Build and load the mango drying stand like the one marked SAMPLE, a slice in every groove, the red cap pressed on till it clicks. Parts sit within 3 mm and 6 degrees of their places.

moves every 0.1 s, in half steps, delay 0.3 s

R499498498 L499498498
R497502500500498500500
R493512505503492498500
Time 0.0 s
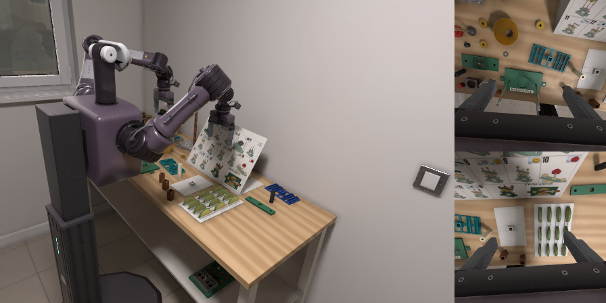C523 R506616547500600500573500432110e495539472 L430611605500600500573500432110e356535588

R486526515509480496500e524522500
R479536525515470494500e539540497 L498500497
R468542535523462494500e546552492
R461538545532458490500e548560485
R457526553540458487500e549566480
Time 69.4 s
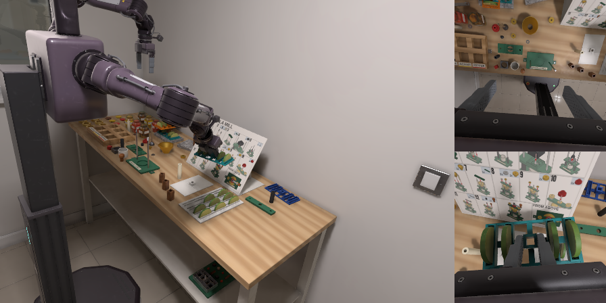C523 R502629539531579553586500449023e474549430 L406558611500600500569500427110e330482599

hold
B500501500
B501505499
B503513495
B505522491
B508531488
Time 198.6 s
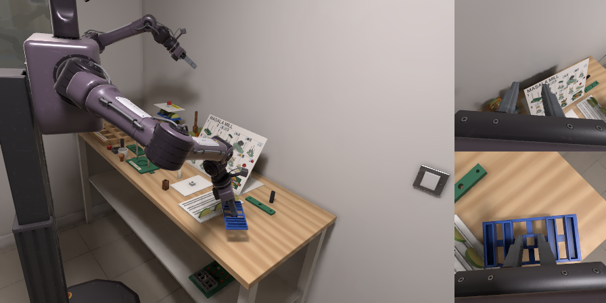C523 R526656470542591504511500401023e475564399 L467549628577562514519500402037e344533606

hold
hold
R502502499500496500500
R504504502500492500500 L498498497
R506508505500486500500
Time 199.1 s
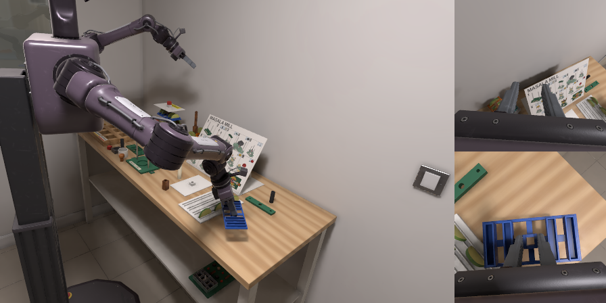C523 R525656470542591504511499401023e475564399 L465549628577562514519500402037e344533606

R510512510500478500500
R515518514502472499500
R517522517502468499500
R517524517500466500500
R519522516500466500500
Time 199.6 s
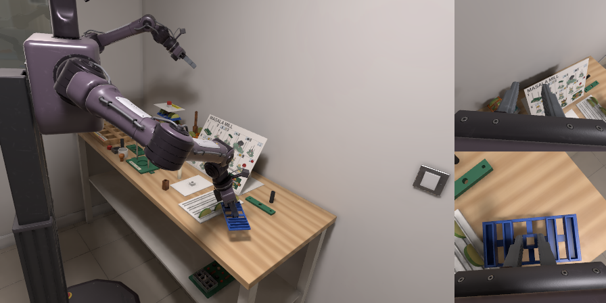C523 R527658472541591508522499402023e475564400 L466549628577562514519500402037e344533606

R519522516502466499500
R516520516502466499500
R514518512500470500500
R511516512500476500500
R506510508500484500500
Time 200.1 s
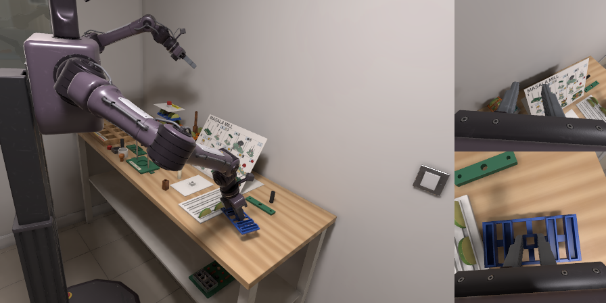C523 R533665477536591522552500414023e476566403 L466549628577562514519500402037e344533606

R505504504500490500500
hold
hold
R496498498
hold
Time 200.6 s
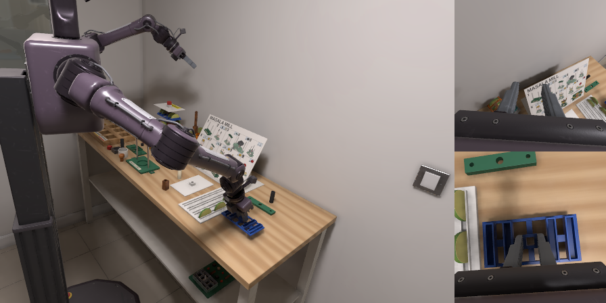C523 R536669480531591528568500427023e477567407 L466549628577562514519500402037e344533606

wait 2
R499504498
R498512497e505502514
R498522497
R499524498502498499500
R496520498
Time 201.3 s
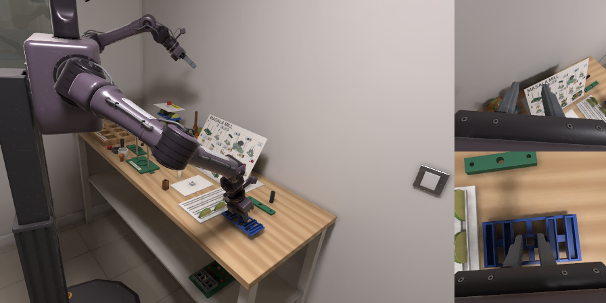C523 R536670480531591528568500427023e477567408 L466549628577562514519500402037e344533606

R498512497500500500510
hold
R497500500
hold
hold
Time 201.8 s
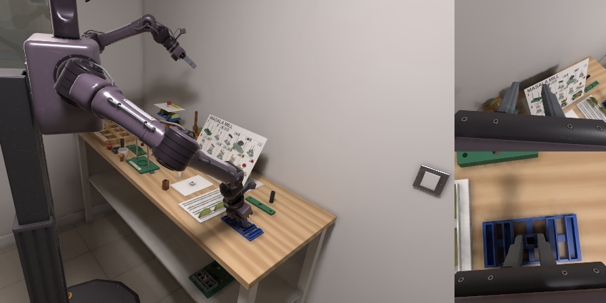C523 R536675480531591529569500427023e477569409 L466549628577562514519500402037e344533606

hold
R499488498
R499472498
R499454498
R497444500
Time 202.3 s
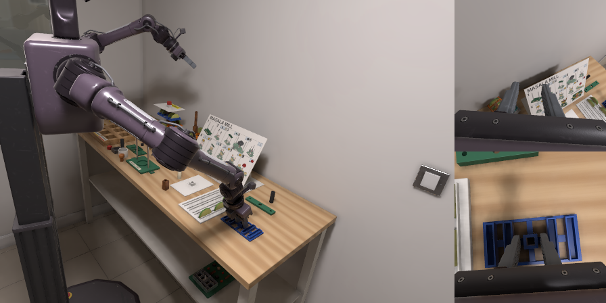C523 R536675480531591529569500427033e477569409 L466549628577562514519500402037e344533606

R491450519503500498500
R485466540504500495485
R476480566507500493500e509504526
R471484590510500490500e509510537
R466486600511500487500e508520546
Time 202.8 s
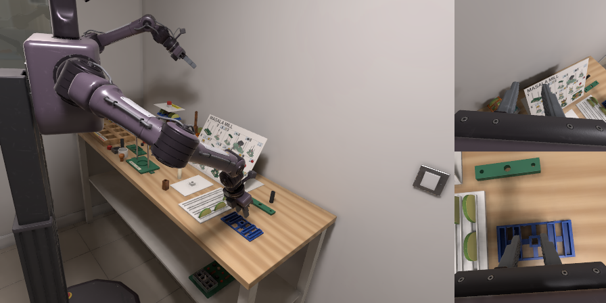C523 R535664483532590530569500427033e477565405 L466549628577562514519500402037e344533606

R463488603511500487500e506524550
R463488600512500489500e504524554
R466490590510500490500e502522555
R474502570509500491500e499522550
R482518547505500494500
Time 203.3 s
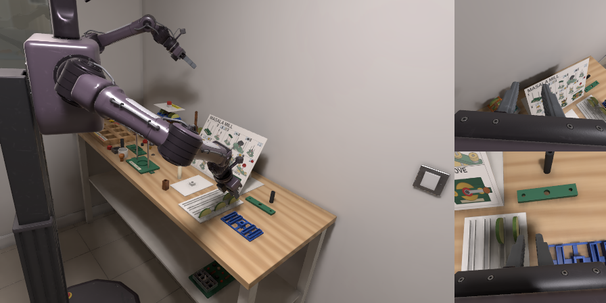C523 R527660509540583538569500427018e479568414 L466549628577562514519500402037e344533606

R492524523
R496522505
R498514497502500499500
hold
hold
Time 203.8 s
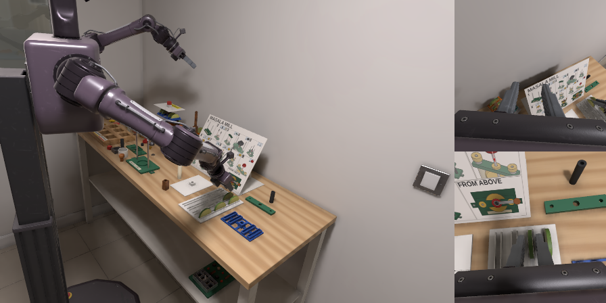C523 R522663524545579541568499427018e478574425 L466549628577562514519500402037e344533606

hold
R499504498
R499512498
R499522498
R500528497501500502500
